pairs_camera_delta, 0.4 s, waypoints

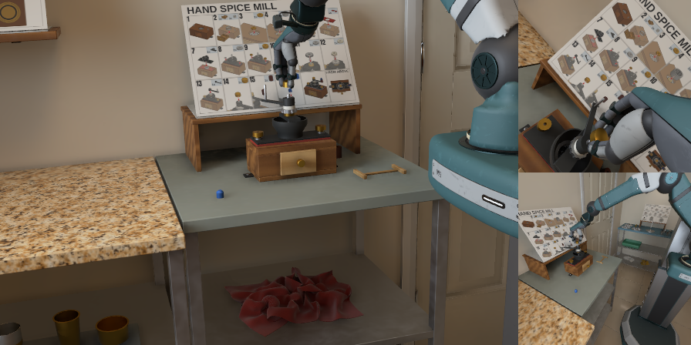R 66 -213 1485, 4 96 29, -39 -25 88, 18, tips 15 29 124, 22 61 125, 4 62 125. Base. Camera 1273, -5 -96 -28

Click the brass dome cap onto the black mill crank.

position x=+1 y=+16 z=+5 grip=-15 thumb thumb_x=+1 thumb_y=+15 thumb_z=-4 index index_x=-1 index_y=-8 index_z=-3 middle middle_x=+0 middle_y=-4 middle_z=-1
